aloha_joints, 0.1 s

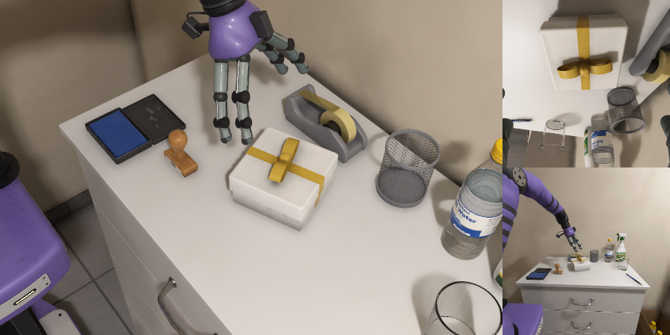R joints -57 18 22 91 -31 62 -20, 278 491 179, 38 15 -91, -36 93 0, 126, tips 18 -82 142, 18 82 141, -18 82 142, -18 -83 142. Torso joints 535. Camera 747 87 739, -51 41 -75, 63 78 0
[-1.002, 0.318, 0.392, 1.591, -0.535, 1.073, -0.356, 1.00, 0.018, -0.082, 0.142, 0.018, 0.082, 0.141, -0.018, 0.082, 0.142, -0.018, -0.083, 0.142, 0.535]

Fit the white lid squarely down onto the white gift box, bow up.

[-1.005, 0.314, 0.395, 1.578, -0.530, 1.092, -0.359, 1.00, 0.018, -0.083, 0.141, 0.018, 0.082, 0.141, -0.018, 0.082, 0.142, -0.018, -0.083, 0.142, 0.535]
